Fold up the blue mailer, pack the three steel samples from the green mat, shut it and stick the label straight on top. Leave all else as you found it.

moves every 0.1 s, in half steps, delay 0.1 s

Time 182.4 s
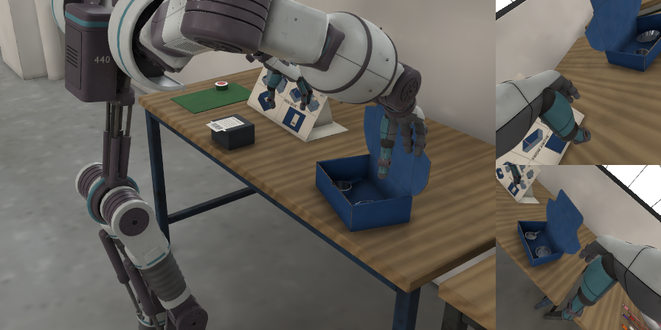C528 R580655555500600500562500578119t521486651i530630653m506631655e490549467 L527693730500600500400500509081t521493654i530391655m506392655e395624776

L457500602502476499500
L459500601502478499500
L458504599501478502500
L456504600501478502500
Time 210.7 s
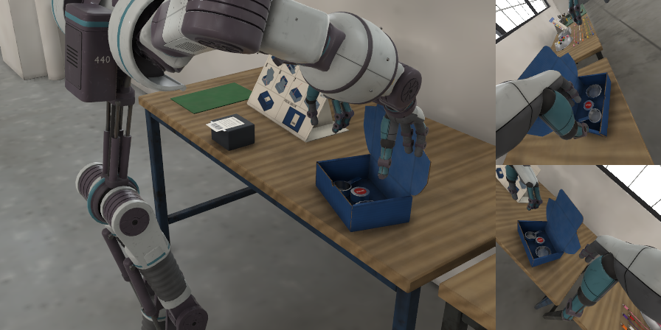C528 R580655555500600500562500578119t521486651i530630653m506631655e490549467 L551678654500600500423500564055t522480653i530404655m506404654e457622758

hold
hold
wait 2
B497497493
B492491478
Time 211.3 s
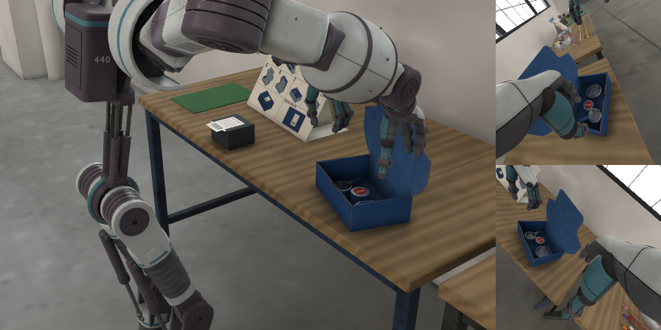C528 R580655555500600500562500578119t521486651i530630653m506631655e490549467 L551678654500600500423500564055t522480653i530404655m506404654e457622758

B485485460
B478479446
B474475436
B472474432
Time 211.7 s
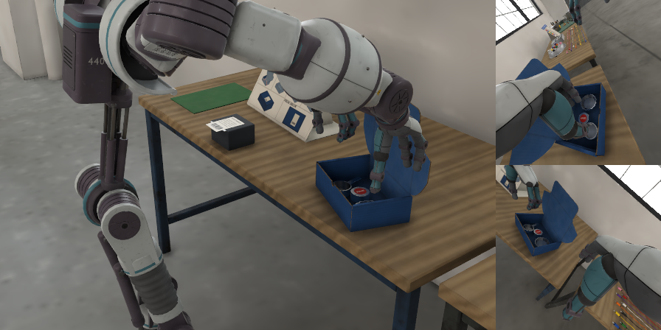C528 R572655533500600499570501572119t521486651i530630653m506631655e474548453 L553678634500600499430501571055t522480653i530404655m506404654e470623747

B473475434
B477478443
B483483456
B489490472
